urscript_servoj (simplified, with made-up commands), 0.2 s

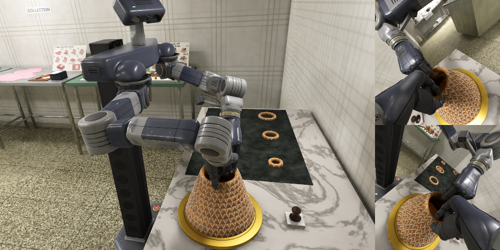R joints 80 91 -83 65 125 -102 -95, 400 -456 167, 0 0 -100, 7 100 0, 2, tips 15 35 124, 16 59 126, 6 44 66, -10 42 58, -22 41 53. L joints -39 86 -59 31 79 -69 -30, 407 -353 167, 0 -1 -100, 7 100 -1, 1, tips 15 -35 124, 16 -58 126, 7 -44 66, -10 -41 58, -21 -40 53. Torso joints 576. Base. Camera 461 -1017 617, -21 88 -43, 98 21 -5
right: servoj([1.3981, 1.5915, -1.4492, 1.1316, 2.1859, -1.7845, -1.6600])
right: rq_move(251)
right: set_thumb([0.015, 0.035, 0.124])
right: set_index([0.016, 0.059, 0.126])
right: set_middle([0.006, 0.044, 0.066])
right: set_ring([-0.010, 0.042, 0.058])
right: set_little([-0.022, 0.041, 0.053])
left: servoj([-0.6748, 1.5006, -1.0373, 0.5450, 1.3811, -1.1977, -0.5180])
left: rq_move(251)
left: set_thumb([0.015, -0.035, 0.124])
left: set_index([0.016, -0.058, 0.126])
left: set_middle([0.007, -0.044, 0.066])
left: set_ring([-0.010, -0.041, 0.058])
left: set_little([-0.021, -0.040, 0.053])
set_torso([0.576])
set_base([0.000, 0.000, 0.0000])

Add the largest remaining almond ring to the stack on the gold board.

right: servoj([1.4003, 1.5927, -1.4488, 1.1316, 2.1840, -1.7865, -1.6607])
right: rq_move(255)
right: set_thumb([0.015, 0.036, 0.124])
right: set_index([0.016, 0.057, 0.126])
right: set_ring([-0.010, 0.041, 0.058])
right: set_little([-0.022, 0.041, 0.052])
left: servoj([-0.6756, 1.5009, -1.0367, 0.5413, 1.3811, -1.2004, -0.5211])
left: rq_move(254)
left: set_thumb([0.015, -0.037, 0.124])
left: set_index([0.016, -0.057, 0.126])
left: set_ring([-0.011, -0.041, 0.058])
set_base([0.000, 0.000, 0.0002])
